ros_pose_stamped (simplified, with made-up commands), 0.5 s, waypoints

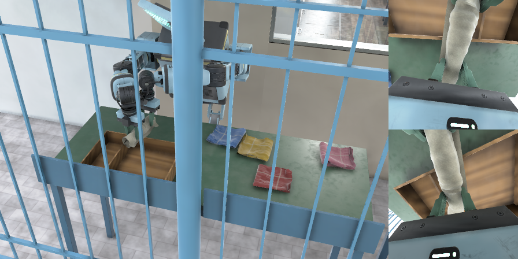R 672 -111 120, -3 1 -100, 19 98 0, 35. L 558 -89 118, 10 -2 -99, -19 -98 0, 36. Base. Camera 2004 519 1170, -79 -21 -58, -26 97 0
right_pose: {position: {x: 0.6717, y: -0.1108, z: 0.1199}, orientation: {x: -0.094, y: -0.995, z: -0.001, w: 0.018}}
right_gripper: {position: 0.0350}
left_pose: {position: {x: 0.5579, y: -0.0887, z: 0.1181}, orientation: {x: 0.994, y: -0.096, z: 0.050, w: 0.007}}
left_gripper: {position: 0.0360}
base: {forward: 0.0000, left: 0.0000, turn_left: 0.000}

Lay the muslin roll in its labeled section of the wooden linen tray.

right_pose: {position: {x: 0.6709, y: -0.1103, z: 0.1199}, orientation: {x: -0.085, y: -0.996, z: 0.000, w: 0.021}}
right_gripper: {position: 0.0252}
left_pose: {position: {x: 0.5590, y: -0.0881, z: 0.1177}, orientation: {x: 0.994, y: -0.090, z: 0.053, w: 0.007}}
left_gripper: {position: 0.0270}
base: {forward: 0.0056, left: -0.0155, turn_left: 0.011}
